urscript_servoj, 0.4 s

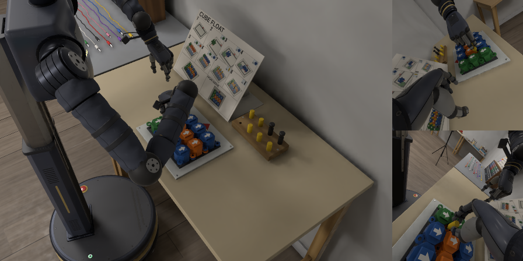R joints 32 39 -54 111 80 -75 -54, 361 -73 104, -2 3 -100, -31 95 3, 11, tips 15 33 124, 24 59 125, 7 61 125, -10 43 56, -22 42 51. L joints 69 62 -101 127 53 -37 17, 385 138 128, 0 0 -100, -50 86 0, 41, tips 15 -8 125, 15 -85 125, 6 -43 74, -10 -40 66, -21 -39 60. Torso joints 836. Camera 187 -1048 1089, 19 65 -74, 96 -28 0
servoj([0.5665, 0.6753, -0.9422, 1.9433, 1.3965, -1.3032, -0.9478]) # right
rq_move(224) # right
set_thumb([0.015, 0.033, 0.124]) # right
set_index([0.024, 0.059, 0.125]) # right
set_middle([0.007, 0.061, 0.125]) # right
set_ring([-0.010, 0.043, 0.056]) # right
set_little([-0.022, 0.042, 0.051]) # right
servoj([1.2067, 1.0838, -1.7659, 2.2241, 0.9212, -0.6482, 0.2922]) # left
rq_move(145) # left
set_thumb([0.015, -0.008, 0.125]) # left
set_index([0.015, -0.085, 0.125]) # left
set_middle([0.006, -0.043, 0.074]) # left
set_ring([-0.010, -0.040, 0.066]) # left
set_little([-0.021, -0.039, 0.060]) # left
set_torso([0.836])

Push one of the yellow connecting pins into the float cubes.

servoj([0.5390, 0.6662, -0.9586, 1.9023, 1.3742, -1.2716, -0.9908]) # right
rq_move(255) # right
set_thumb([0.017, 0.044, 0.120]) # right
set_index([0.023, 0.053, 0.123]) # right
set_middle([0.006, 0.055, 0.123]) # right
set_ring([-0.010, 0.042, 0.056]) # right
set_little([-0.021, 0.041, 0.051]) # right
set_ring([-0.010, -0.040, 0.065]) # left
